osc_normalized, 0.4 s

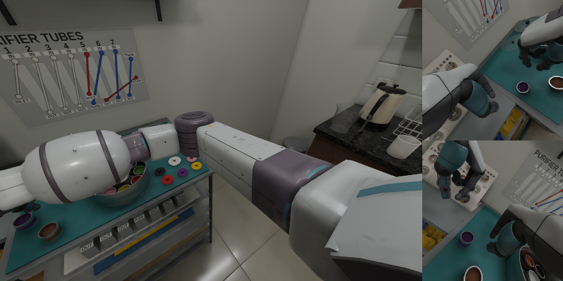R 750 182 971, 24 -1 -97, 97 -2 24, 3, tips 21 41 153, 24 75 155, 8 54 93. L 798 347 1002, -3 2 -100, -85 52 4, 3, tips 22 -41 153, 24 -75 155, 8 -54 93. Base. Camera 197 -55 1420, 60 -50 -62, -64 -77 0

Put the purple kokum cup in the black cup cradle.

[0.028, 0.295, -0.217, 0.000, 0.000, 0.000, 0.92, -0.002, -0.007, 0.000, -0.006, 0.001, 0.000, 0.000, 0.000, 0.000, -0.013, 0.272, -0.006, -0.010, 0.001, -0.407, 0.95, 0.000, 0.000, 0.000, 0.000, 0.000, 0.000, 0.000, 0.000, 0.000, 0.000, 0.000, 0.000]
